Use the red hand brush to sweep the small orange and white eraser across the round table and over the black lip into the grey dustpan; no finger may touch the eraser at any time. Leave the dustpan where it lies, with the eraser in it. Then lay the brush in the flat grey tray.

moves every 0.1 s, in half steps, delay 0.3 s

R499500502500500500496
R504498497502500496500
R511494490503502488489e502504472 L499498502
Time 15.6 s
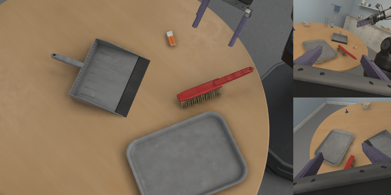C567 R521814430456561435416498554110e629749453 L620812358412527539540496592110e724755392

R520492485507506481500e507508457
R527490484509510476491e514514453
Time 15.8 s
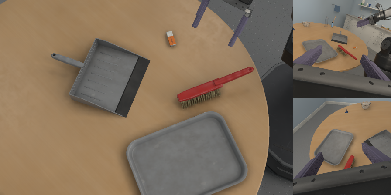C567 R522813430457562435416498554109e629749452 L620812358412527539540496592110e724755392

R532490484513514473500e520518463
R532492489515518474493e527518475
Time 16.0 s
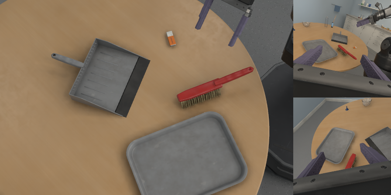C567 R524813428460567438417503556099e630750447 L620812358412527539540496592110e723755392

R531494495515520478500e528520483
R529496500516524481493e530522483
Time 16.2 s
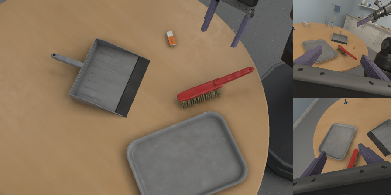C567 R527811427464574443421508561091e633752443 L620812358412527539540496592110e723755392

R527496504517526484500e530524483
R524496509517528488494e528524483
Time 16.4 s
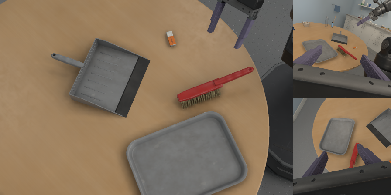C567 R531811426466580451427511568084e636754441 L620812358412527539540496592110e724755392

R521496512515530492500e530526483
R518494513513532495496e527528484
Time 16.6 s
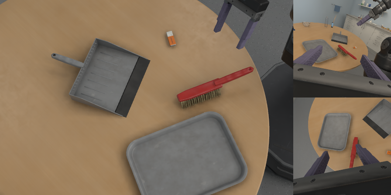C567 R534810426466585460435510575077e640757439 L620812358412527539540496592110e723755392

R515494514511528496500e525524490
R513496515510524498500e521518499
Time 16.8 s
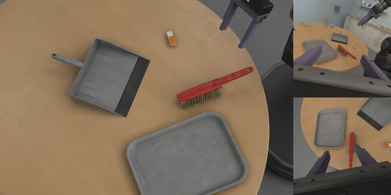C567 R536810427465588469445507583071e643760437 L620812358412527539540496592110e724755392

R507496512506518501500e515514501
R503496508504510502500e509510495
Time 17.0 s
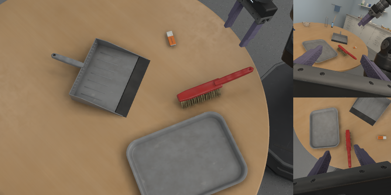C567 R538809429463590477455504589067e646763436 L620812358412526539540496592110e724755392

R502500505503504499500
hold
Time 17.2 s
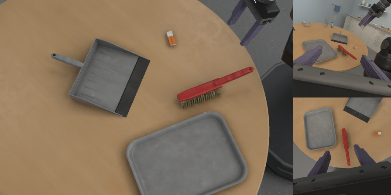C567 R539809430461590483462501592067e648765436 L620812358412527539540496592110e724755392

hold
hold
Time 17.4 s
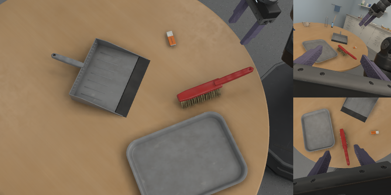C567 R540809430461591485463500593067e648765435 L620812358412526539540496592110e724755392

hold
hold
R498498504
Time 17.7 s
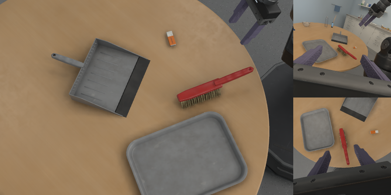C567 R540809430461591485463500593067e648765435 L620812358412526539540496592110e724755392

hold
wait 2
R499504502 L499502502
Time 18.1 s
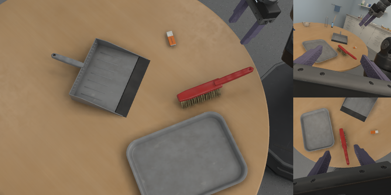C567 R540809431461591485463500593067e648765435 L620812358412526539540496592110e724755392

R499510502e502510501 L499508502e500510500
R499518502e500522500 L499518502e499520502
R499526502e500530500 L499526502e499528502
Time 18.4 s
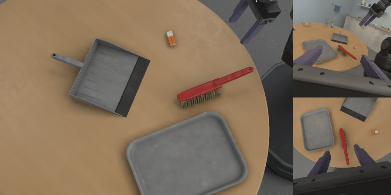C567 R540809431461591485463500593067e648765435 L620813358412527539540496592110e724755392

R499534502e500536500 L500534500e500536500
R499544502e502542501 L500542500e502542496
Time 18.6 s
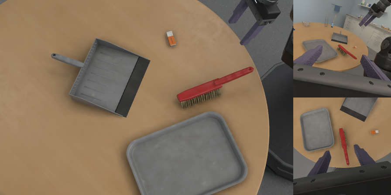C567 R540811431461591485463500593067e648767435 L620815358412527539540496592110e724757392

R499550502e503544499 L499550502e505548494
R500550500e503544499 L499550502e505548494
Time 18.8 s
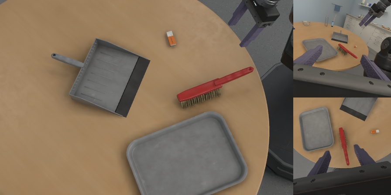C567 R540815431461591485463500593067e648771435 L620819358412527539540496592110e724761392

R499544502e502542501 L499544502e501542498
R499540502e500540500 L499540502e497540501
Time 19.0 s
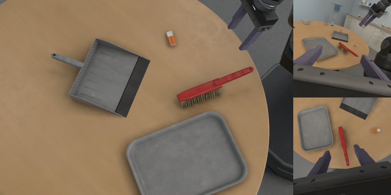C567 R539821431461591485463500593067e648776435 L620824358412526539540496592110e724766391

R499538502e500542500 L499538502e499540502
R499540502e500542500 L499540502e500540500
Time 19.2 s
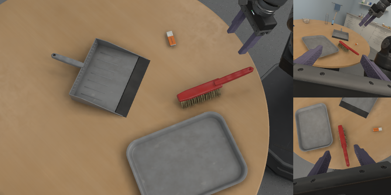C567 R540826431461591485463500593067e649781435 L620830358412526539540496592110e725771391

R499542502e502542501 L499542502e501540498
R499540502e500540500 L499538502e500540500
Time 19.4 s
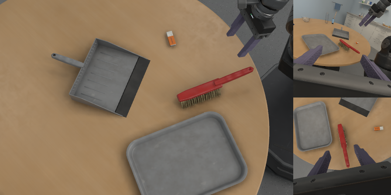C567 R540830431461591485463500593067e648785435 L620834358412526539540496592110e725776391

R499540502e500542500 L499538502e500540500
R499538502e500542500 L499538502e499540502
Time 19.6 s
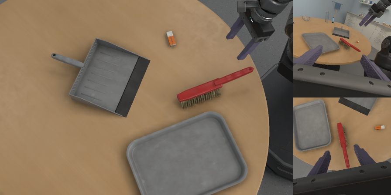C567 R539835431461591485463500593067e649790435 L620839358412526539540496592110e725781391

R499540502e500542500 L499540502e500540500
R499542502e502542501 L499542502e501542498
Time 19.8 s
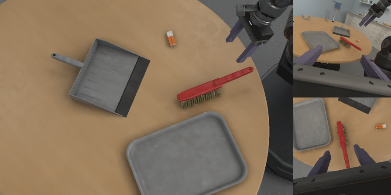C567 R539840431461591485463500593067e649794435 L620843358412526539540496592110e725785391

R499540502e500542500 L499540502e500540500
R499540502e500542500 L500538500e497540501
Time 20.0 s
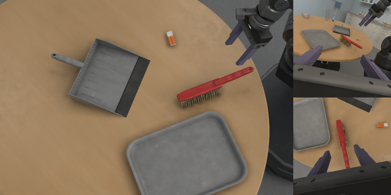C567 R539844431461591485463500593067e648799435 L620848358412526539540496592110e725790391

R499542502e500542500 L500542500e500542500
R500542500e502542501 L499542502e500542500
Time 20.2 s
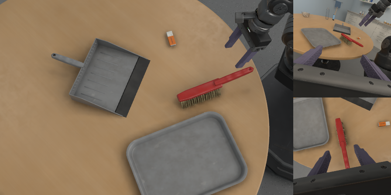C567 R540849431461591485463500593067e649804435 L620853358412526539540496592110e725794391

R500538500e500542500 L499538502e499540502
R499542502e501542498 L499540502e500542500
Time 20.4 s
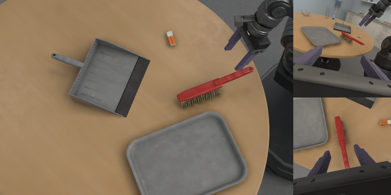C567 R539854431461591485463500593067e648808435 L620857358412527539540496592110e725799391

R499542502e501542498 L499540502e500542500
R499540502e500542500 L499540502e500540500
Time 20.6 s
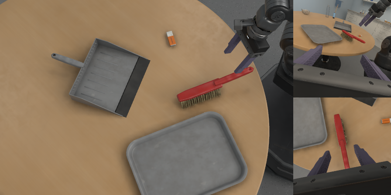C567 R540858431461591485463500593067e649813435 L620862358412526539540496592110e725804391

R499540502e500542500 L499540502e498540499
R499538502e500540500 L499536502e496538503
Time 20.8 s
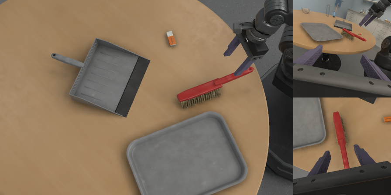C567 R540863431461591485463500593067e649818435 L620866358412526539540496592110e725808391

R499530502e499538502 L500530500e495534506
R499520502e499530502 L500520500e495526506
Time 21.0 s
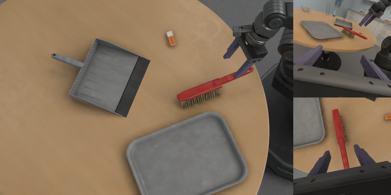C567 R540867431461591485463500593067e649822435 L620871358412526539540496592110e725813391

R499512502e500516500 L499510502e496514503
L499504502
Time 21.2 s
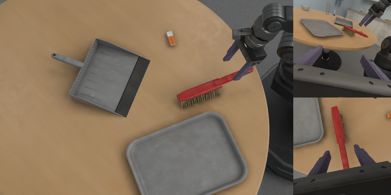C567 R540871431461591485463500593067e648827435 L620875358412526539540496592110e724817392

hold
hold
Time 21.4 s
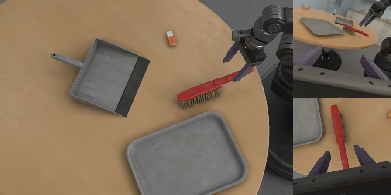C567 R540872431461591485463500593067e648829435 L620876358412526539540496592110e723819392

hold
R496522500500502500491
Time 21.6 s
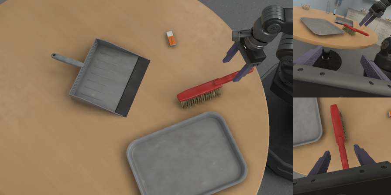C567 R539872431461591485463500593067e648829435 L620876358412526539540496592110e724819392

R490546497500502500481
R488562497
R489566495500500500479
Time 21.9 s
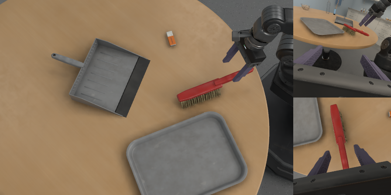C567 R539873431461591485463500593067e648829435 L620876358412526539540496592110e724819392

R493556497
R496540500
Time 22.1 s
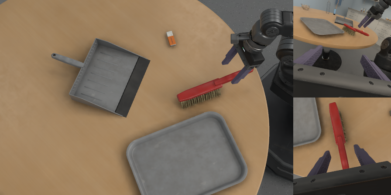C567 R538879430461591485464500593060e648829434 L620876358412526539540496592110e724819392

R497520501
hold
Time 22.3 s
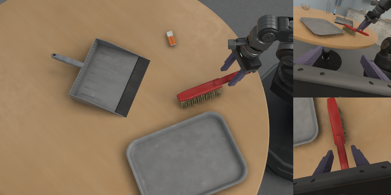C567 R537886430461591485464500593043e648828434 L620876358412527539540496592110e724819392

hold
R499500502499500502460
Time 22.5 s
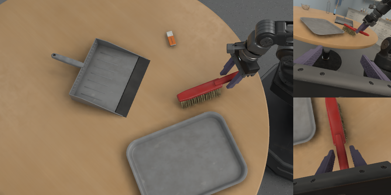C567 R537890429461591485464500593043e647828434 L620876358412527539540496592110e724819392

R499500502500500500460
R499500502500500500460
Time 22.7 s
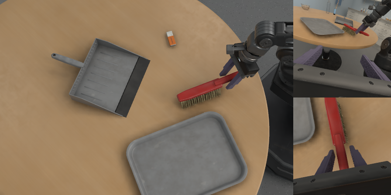C567 R537890429461591485464500593043e647828435 L620876358412527539540496592110e724819392

hold
hold
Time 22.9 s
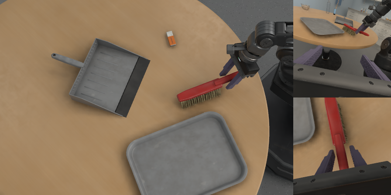C567 R537890429461591485464500593043e648828435 L620876358412526539540496592110e724819392

hold
hold
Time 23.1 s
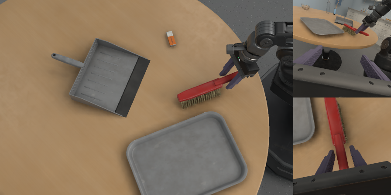C567 R537890429460591485464500593043e648828435 L620876358412526539540496592110e724819392

R500500500498500499461
hold
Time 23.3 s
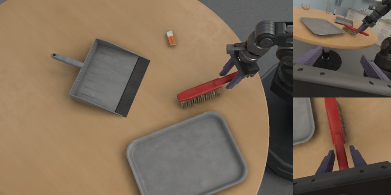C567 R537890429460591485464500593039e648828435 L620876358412526539540496592110e724819392

R499500502500500500500
hold
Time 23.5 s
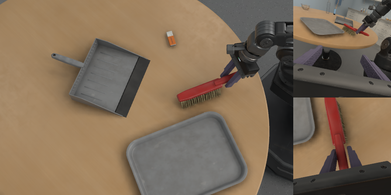C567 R537890429460591485464500593022e648828435 L620876358412526539540496592110e724819392

hold
hold
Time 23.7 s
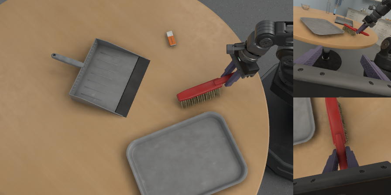C567 R537890429461591485464500593022e648828435 L620876358412526539540496592110e724819392

hold
R496488518500508500500
R493476537500516500500
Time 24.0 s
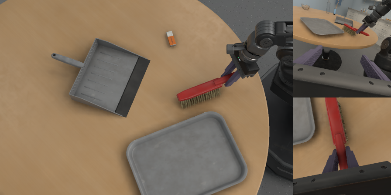C567 R537890429460591485464500593022e648828435 L620876358412526539540496592110e724819392

R489474555500524500500
R488478567499532502500
